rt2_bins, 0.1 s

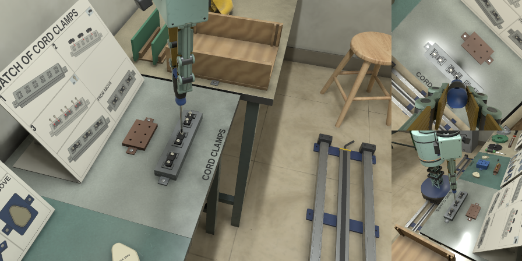R 622 -606 213, 0 0 -100, 59 -80 0, 32. Camera 394 28 726, 21 -67 -71, -96 -29 0

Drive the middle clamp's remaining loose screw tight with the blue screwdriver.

0 128 129 128 129 128 97 255
